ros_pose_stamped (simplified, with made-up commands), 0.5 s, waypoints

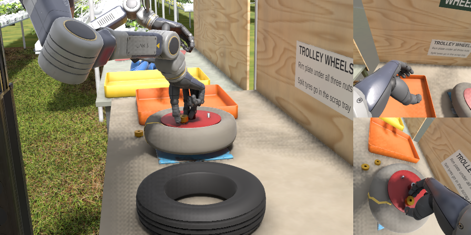R 418 -116 113, -1 1 -100, 62 78 0, 36, tips 15 21 124, 23 72 125, 6 71 125, -10 40 66, -22 39 59. L 463 294 240, 23 -64 -73, -96 -27 -6, 63, tips 15 -8 124, 21 -86 125, 4 -86 125, -12 -87 122, -28 -89 109. Base. Camera 286 -1257 457, 9 95 -29, 99 -11 -3
right_pose: {position: {x: 0.4175, y: -0.1161, z: 0.1132}, orientation: {x: -0.329, y: -0.944, z: -0.004, w: 0.007}}
right_gripper: {position: 0.0356}
right_thumb: {thumb_x: 0.0150, thumb_y: 0.0211, thumb_z: 0.1245}
right_index: {index_x: 0.0232, index_y: 0.0719, index_z: 0.1254}
right_middle: {middle_x: 0.0060, middle_y: 0.0715, middle_z: 0.1252}
right_ring: {ring_x: -0.0099, ring_y: 0.0400, ring_z: 0.0657}
right_little: {little_x: -0.0218, little_y: 0.0385, little_z: 0.0595}
left_pose: {position: {x: 0.4632, y: 0.2937, z: 0.2395}, orientation: {x: 0.736, y: -0.569, z: 0.308, w: 0.198}}
left_gripper: {position: 0.0635}
left_thumb: {thumb_x: 0.0148, thumb_y: -0.0076, thumb_z: 0.1244}
left_index: {index_x: 0.0210, index_y: -0.0861, index_z: 0.1255}
left_middle: {middle_x: 0.0042, middle_y: -0.0860, middle_z: 0.1250}
left_ring: {ring_x: -0.0124, ring_y: -0.0873, ring_z: 0.1215}
left_little: {little_x: -0.0280, little_y: -0.0887, little_z: 0.1094}
base: {forward: 0.0000, left: 0.0000, turn_left: 0.000}

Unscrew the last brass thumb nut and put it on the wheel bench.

right_pose: {position: {x: 0.4149, y: -0.1161, z: 0.1103}, orientation: {x: -0.666, y: -0.746, z: 0.001, w: 0.004}}
right_gripper: {position: 0.0200}
right_thumb: {thumb_x: 0.0152, thumb_y: 0.0291, thumb_z: 0.1248}
right_index: {index_x: 0.0235, index_y: 0.0633, index_z: 0.1257}
right_middle: {middle_x: 0.0063, middle_y: 0.0635, middle_z: 0.1255}
right_ring: {ring_x: -0.0099, ring_y: 0.0400, ring_z: 0.0658}
right_little: {little_x: -0.0214, little_y: 0.0386, little_z: 0.0589}
left_pose: {position: {x: 0.4622, y: 0.2945, z: 0.2399}, orientation: {x: 0.736, y: -0.569, z: 0.309, w: 0.198}}
left_gripper: {position: 0.0638}
left_thumb: {thumb_x: 0.0151, thumb_y: -0.0074, thumb_z: 0.1243}
left_index: {index_x: 0.0210, index_y: -0.0860, index_z: 0.1254}
left_middle: {middle_x: 0.0042, middle_y: -0.0857, middle_z: 0.1250}
left_little: {little_x: -0.0280, little_y: -0.0887, little_z: 0.1095}
base: {forward: 0.0002, left: 0.0000, turn_left: 0.000}
